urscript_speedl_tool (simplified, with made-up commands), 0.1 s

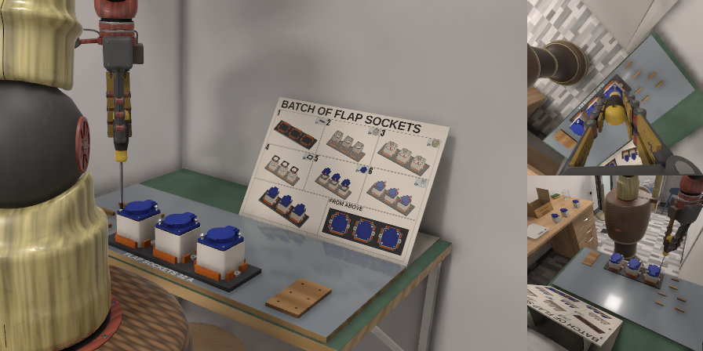R -263 309 1178, 1 100 -1, -23 1 97, 31. Camera 559, 1 31 95, 100 -5 0

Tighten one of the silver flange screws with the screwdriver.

speedl(in_tool([0.000, 0.000, 0.000, -0.04, 0.02, 2.04]), a=5)
rq_move(213)
